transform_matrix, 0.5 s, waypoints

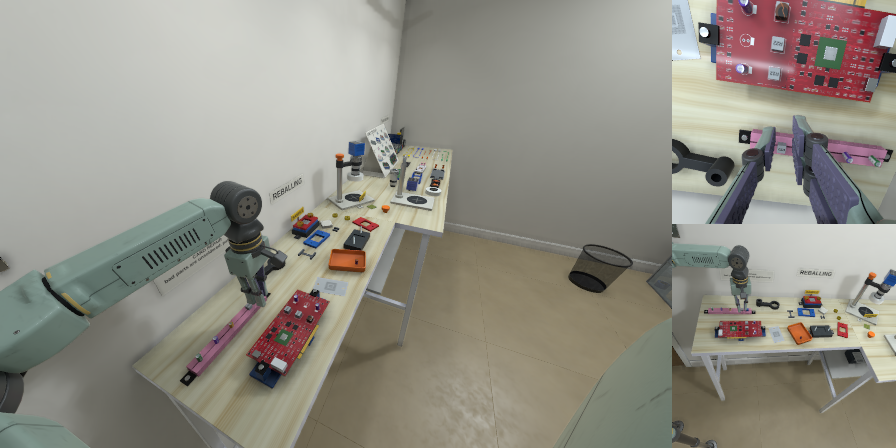R 662 -105 86, 0 0 -100, -65 76 0, 18. Base. Camera 232 -49 521, 72 -46 -52, -54 -84 0
matrix: -0.758 -0.652 0.004 0.662 -0.652 0.758 -0.002 -0.105 -0.002 -0.004 -1.000 0.086; gripper: 0.018
base: 0.000 0.000 0.000

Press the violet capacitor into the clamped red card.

matrix: -0.758 -0.652 -0.001 0.648 -0.652 0.758 0.003 0.009 -0.001 0.003 -1.000 0.069
